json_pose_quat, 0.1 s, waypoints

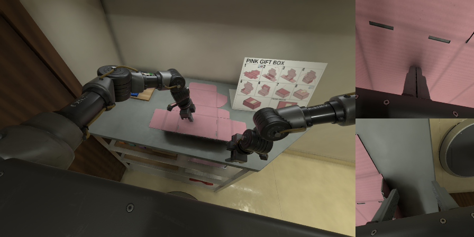R 402 -177 40, 17 14 -97, -98 2 -17, 66. L 576 27 17, 1 -34 -94, 100 0 1, 0. Base. Head 11 54. Camera 115 16 653, 57 11 -81, 20 -98 0
{"right": {"position": [0.402, -0.177, 0.040], "rotation": [0.111, -0.700, 0.705, -0.013], "gripper": 0.066}, "left": {"position": [0.576, 0.027, 0.017], "rotation": [0.125, 0.697, 0.696, -0.121], "gripper": 0.000}, "base": [0.000, 0.000, 0.000], "head": [0.200, 0.948]}

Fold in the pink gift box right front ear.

{"right": {"position": [0.406, -0.183, 0.033], "rotation": [0.105, -0.698, 0.708, -0.005]}, "left": {"position": [0.575, 0.027, 0.004], "rotation": [0.122, 0.701, 0.692, -0.124], "gripper": 0.005}, "base": [0.000, 0.000, 0.001], "head": [0.198, 0.948]}
